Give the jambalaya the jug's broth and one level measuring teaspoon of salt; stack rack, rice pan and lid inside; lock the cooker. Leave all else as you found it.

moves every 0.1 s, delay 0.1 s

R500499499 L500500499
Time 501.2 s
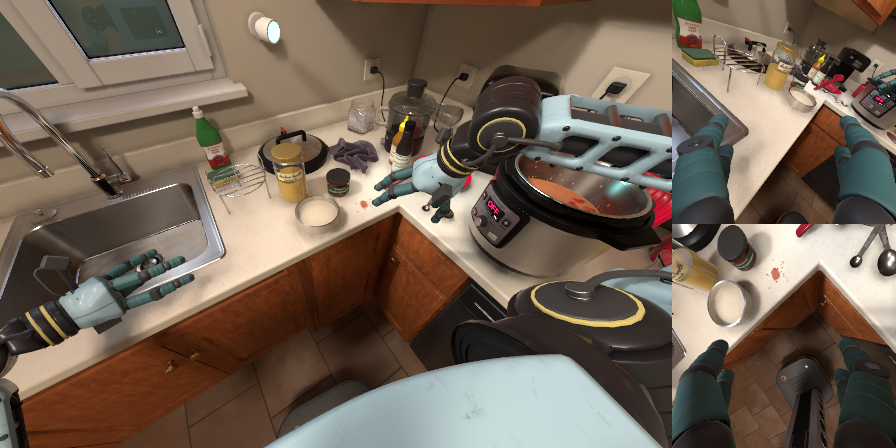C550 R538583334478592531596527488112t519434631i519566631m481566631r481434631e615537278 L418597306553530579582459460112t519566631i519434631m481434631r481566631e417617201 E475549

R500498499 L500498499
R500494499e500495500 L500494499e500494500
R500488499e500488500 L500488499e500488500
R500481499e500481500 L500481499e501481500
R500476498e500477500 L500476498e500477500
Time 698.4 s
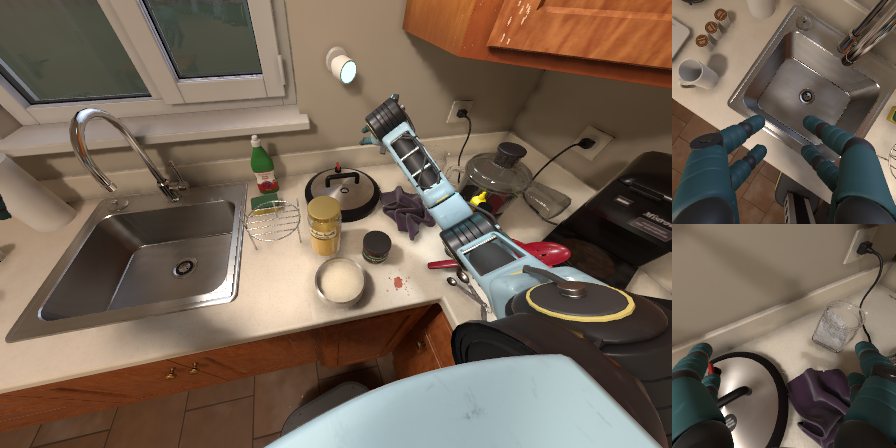C550 R541591411525562574595500468112t518421623i519578623m481578624r481422623e567592314 L356566311474593528572499569038t518527631i519473631m481473631r481527631e378539223 E475549

R501485499e500480499 L501485499e500481501
hold
hold
hold
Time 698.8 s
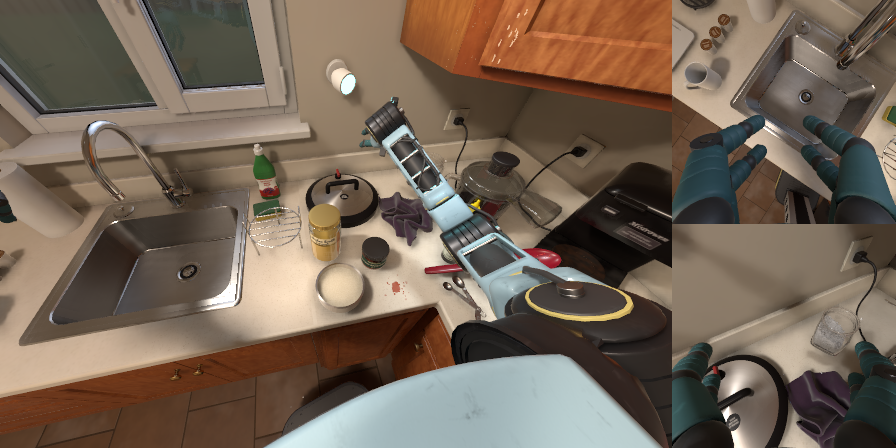C550 R541593411525562574595500468112t518421623i519578623m481578624r481422623e568592314 L356568311474593527572500569038t518527631i519473631m481473631r481527631e378538222 E475549

hold
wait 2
B500502497
B499507486
B498515470
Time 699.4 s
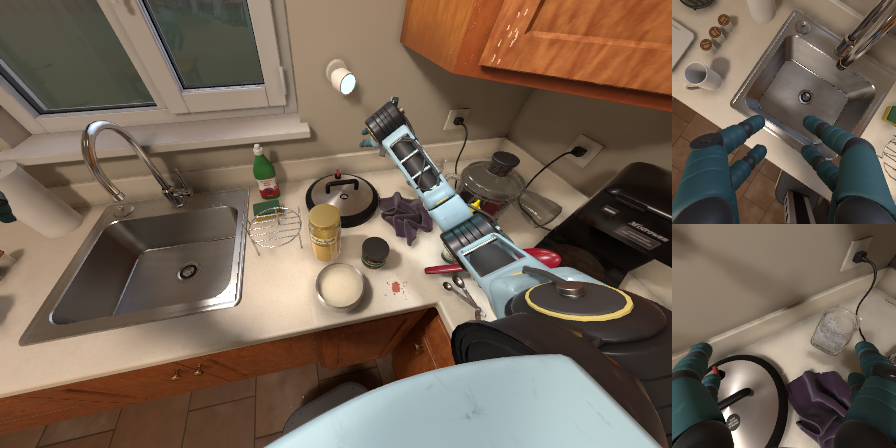C550 R541593411525562574595500468112t518421623i519578623m481578624r481422623e568592312 L356568311474593528572500569038t518527631i519473631m481473631r481527631e377538223 E475549

B498522454
B498528443
B498531436
B498532434
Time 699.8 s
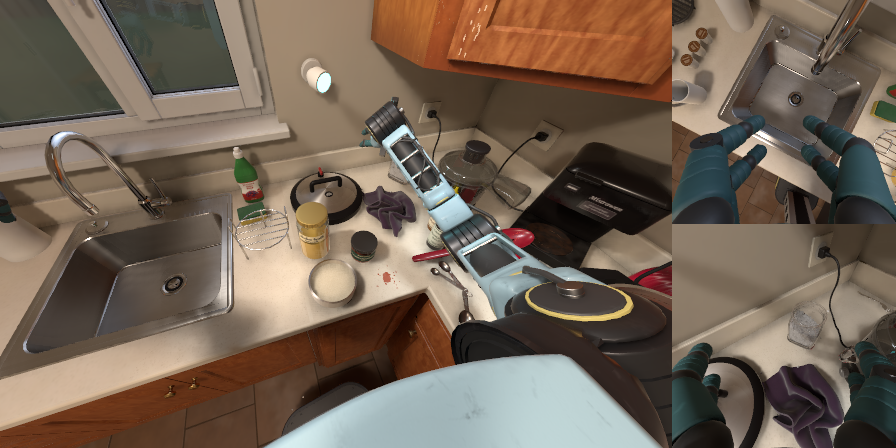C550 R541593411525562574595500468112t518421623i519578623m481578624r481422623e568592311 L356568311474593528572500569038t518527631i519473631m481473631r481527631e376538225 E475549

B498531436
B499527444
B499522456
B499514470
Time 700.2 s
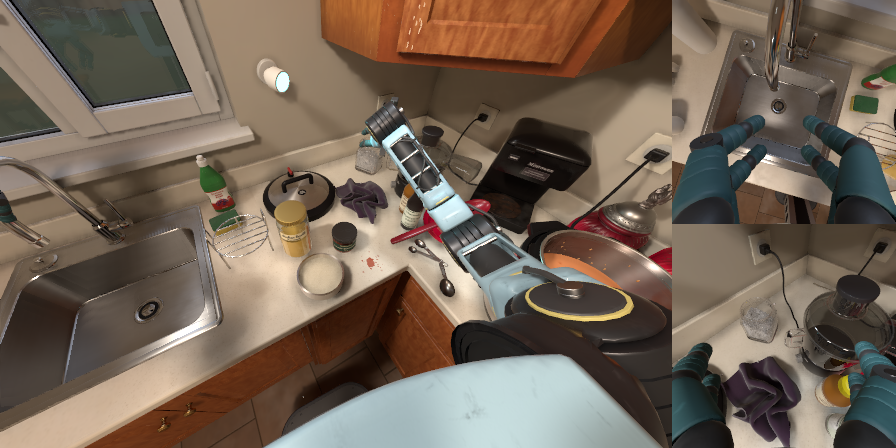C550 R541593411525562574595500468112t518421623i519578623m481578624r481422623e568592313 L356568311474593528572499569038t518527631i519473631m481473631r481527631e378538224 E475549

L502498499 B499506486
R503500499 B498505490
B495510478
B492517461
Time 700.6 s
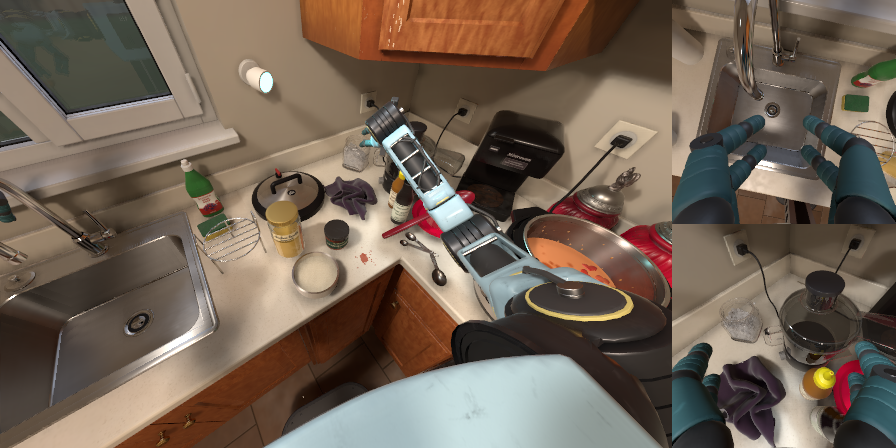C550 R541593411525562574595500468112t518421623i519578623m481578624r481422623e568592311 L356568311474593527572500569038t518527631i519473631m481473631r481527631e377538223 E475549

B489523448
B487528439
B486530434
B487529435
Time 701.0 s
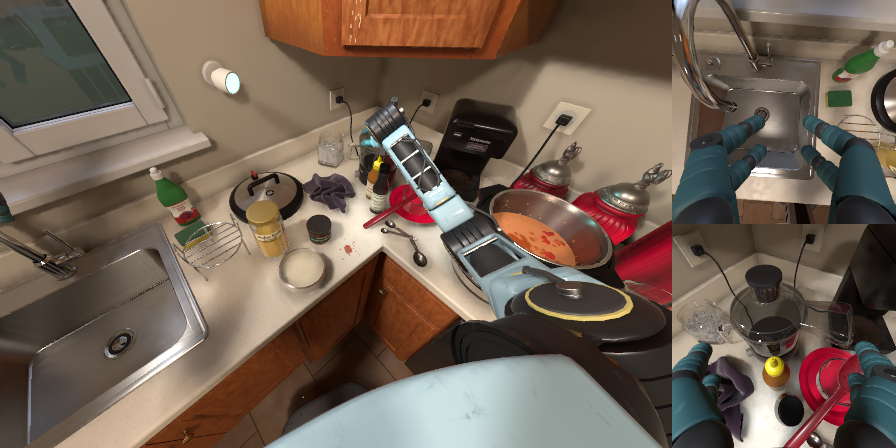C550 R541593411525562574595500468112t518421623i519578623m481578624r481422623e569592310 L356567311474593528572500569038t518527631i519473631m481473631r481527631e377538224 E475549

B489526442
B491521452
B493515466
B496507483
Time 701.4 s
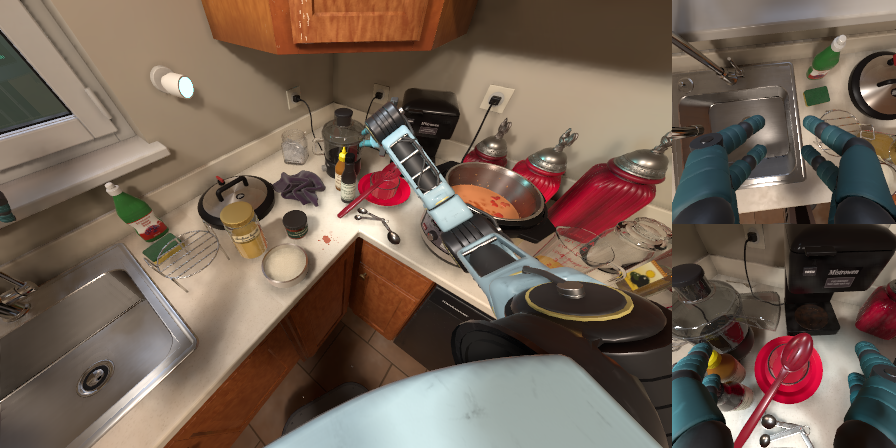C550 R541593411525562574595499468112t518421623i519578623m481578624r481422623e568592313 L356568311474593527572499569038t518527631i519473631m481473631r481527631e378538224 E475549

hold
hold
hold
hold
